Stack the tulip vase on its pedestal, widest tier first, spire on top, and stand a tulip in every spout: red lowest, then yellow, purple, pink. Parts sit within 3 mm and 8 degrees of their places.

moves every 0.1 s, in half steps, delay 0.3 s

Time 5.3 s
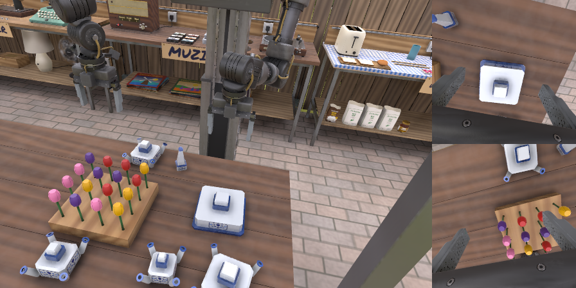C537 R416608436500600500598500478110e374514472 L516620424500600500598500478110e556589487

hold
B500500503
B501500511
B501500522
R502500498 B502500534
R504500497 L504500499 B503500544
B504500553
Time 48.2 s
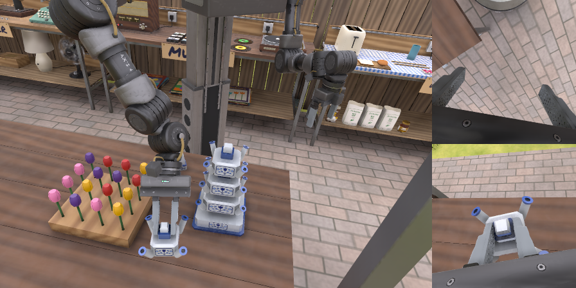C537 R480631344509573433401501488027e432527396 L601622460500600500581500558110e581592531

R533448537504458499500e449472519
R535440539503458496500
R534438545501458496500
R538432547501456496500
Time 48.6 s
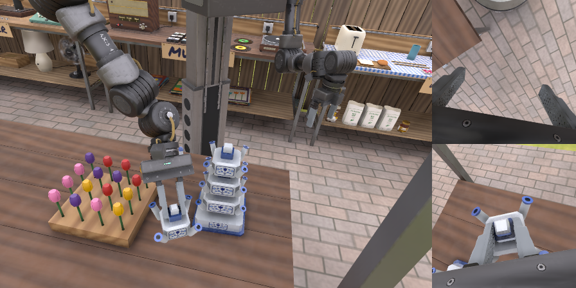C537 R485622349526575439407502464027e426522397 L601623460500600500581500558110e581592531

R540432552501458496500
R541432556500458498500
R542432562498458498500
R544432566498458498500
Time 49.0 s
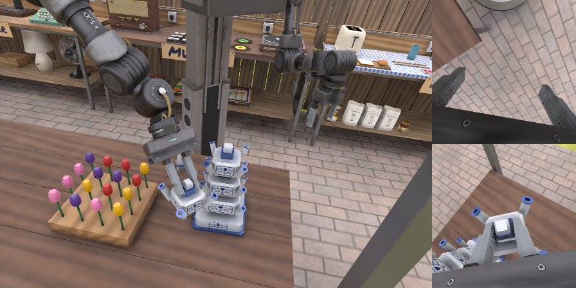C537 R493609359546575451424505436027e414514402 L600622460500600500581500558110e581592531

R543432570499458496500
R543436570496458497500
R543440570496458497500
R545446571494458497500
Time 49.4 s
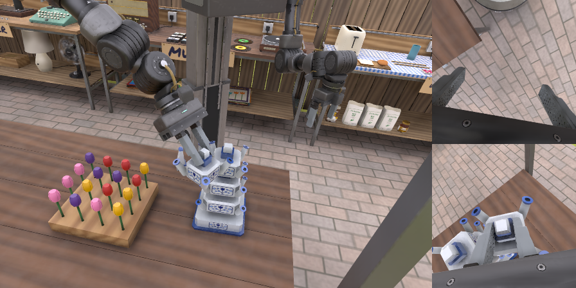C537 R501597370557574464442505419027e410510405 L601623460500600500581500558110e581592531

R545456571494460497500
R541478570494460499500e516490486
R536502563496464499500
R523528541498476500500
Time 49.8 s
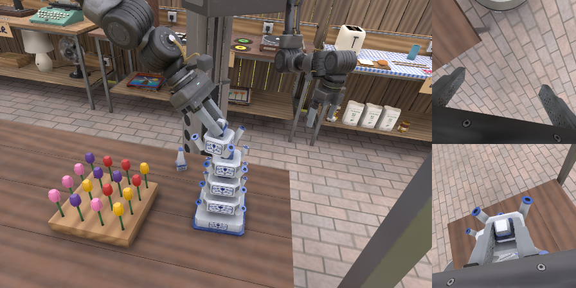C537 R509586383567572479467503406027e407507407 L601623460500600500581500558110e581592531

R512542520
R501532504500498500500
hold
hold
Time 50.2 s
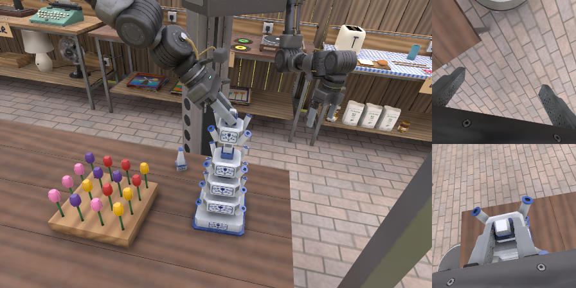C537 R516587394570571491487501401027e411507404 L601623460500600500581500558110e581592531

R500498502
hold
hold
hold
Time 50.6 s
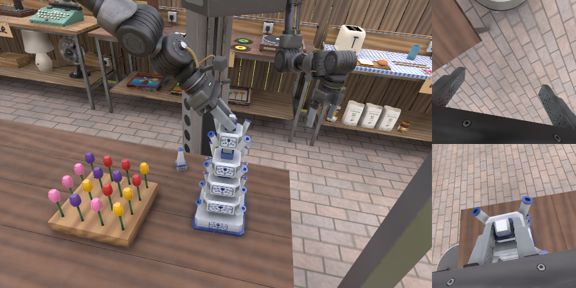C537 R516590394570571491488500401027e413509403 L601622460500600500581500558110e581592531

R500500500
hold
hold
hold
R500500500
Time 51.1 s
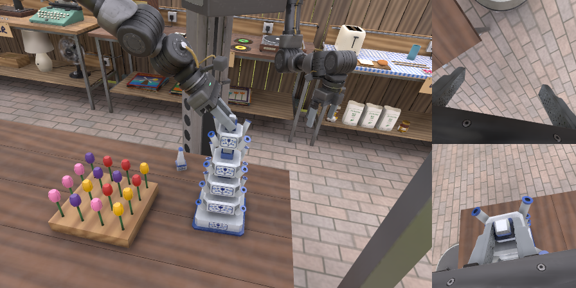C537 R516590394570571491487500401027e413509403 L601623460500600500581500558110e581592531

R500504502
R497508504500498498500
R498512502
R500512500
R502510500
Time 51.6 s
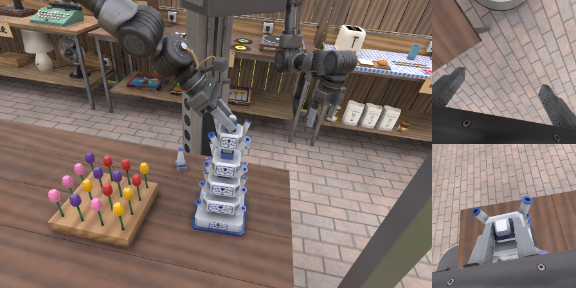C537 R516591394570571492488500401027e413509403 L601623460500600500581500558110e581592531

R500510502
R500510502
R500512500
R500510500
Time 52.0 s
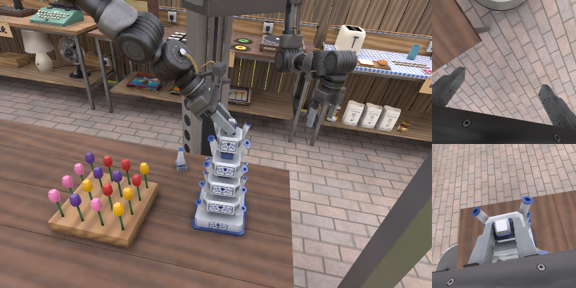C537 R516594394570571492488501401027e414510402 L601622460500600500581500558110e581592531

R500512500
R500510502
hold
hold
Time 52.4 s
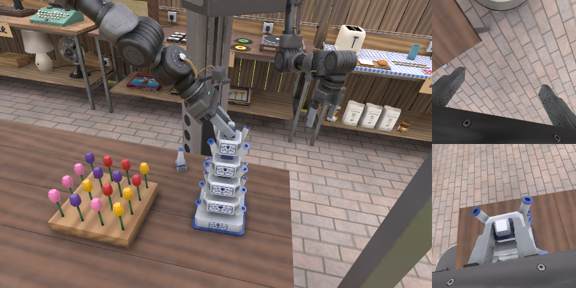C537 R516596394571570492488501401027e414511402 L601622460500600500581500558110e581592531

R500502500500500500527
hold
hold
hold
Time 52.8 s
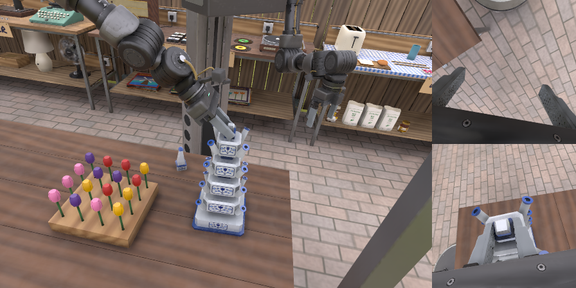C537 R516597394571570492488500401027e415512402 L601622460500600500581500558110e581592531

hold
R496482501
R487458504
R467456520502498500500
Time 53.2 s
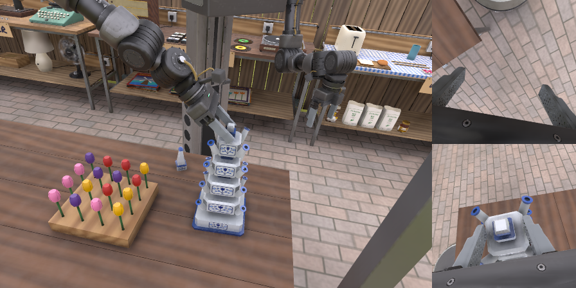C537 R516597394571570492488500401054e415512402 L601623460500600500581500558110e581592531

R440476542504492499510
R424514558506488499500
R421548562506488497500
R427570563506488497500
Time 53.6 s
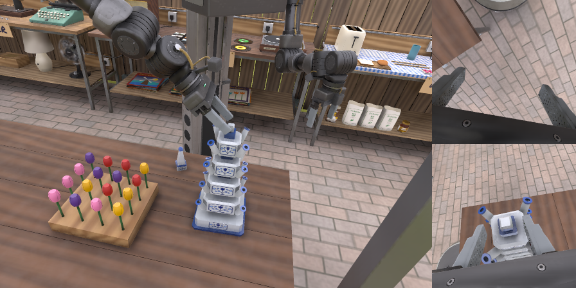C537 R512591396571571493489501401054e410509405 L601623460500600500581500558110e581592531

R430578559506486499500
R430580557504484501500
R430582557502484500500
R432586559500484500500
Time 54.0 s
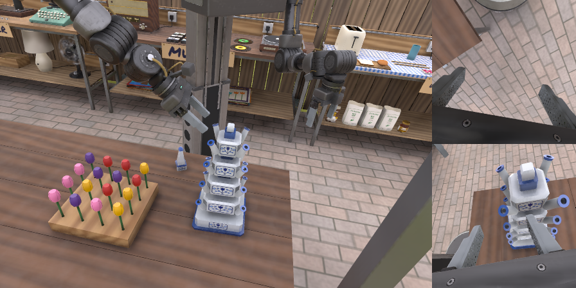C537 R497600409572569502498505400064e401509413 L600622460500600500581500558110e581592531

R434586558500484502500e508540501
R438588558497482504500
R442590559496480503500
R447590562494478503500
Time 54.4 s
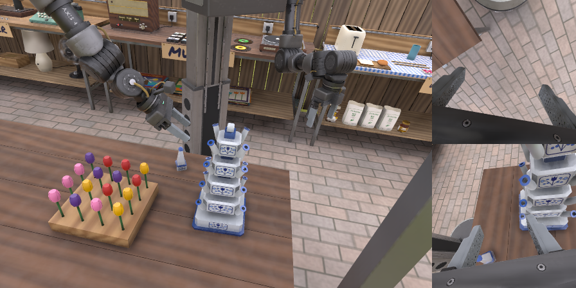C537 R483617420571569511509506401064e400513414 L601622460500600500581500558110e581592531

R451590566493478505500
R461590565491480505500e523570507
R471590563491482505500
R487580549494486503500
